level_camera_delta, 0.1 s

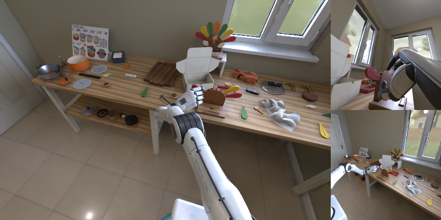R 227 658 775, 74 32 59, 49 -85 -16, 29, tips 23 32 156, 23 102 157, 9 62 105, -14 58 93, -31 56 84. Base. Camera 1599, 0 72 69, 100 0 0

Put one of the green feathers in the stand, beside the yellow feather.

R523506489493511514501t500499500i500501500m500500500r500500501l501499501 B500500500
